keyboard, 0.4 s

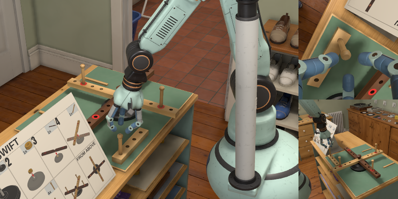R -72 872 1203, -22 98 0, -88 -20 44, 32, tips 0 -24 146, 21 12 147, -20 12 147. Base. Camera 1863, 1 54 84, 100 -2 0

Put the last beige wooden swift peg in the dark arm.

> a2 f37 w1
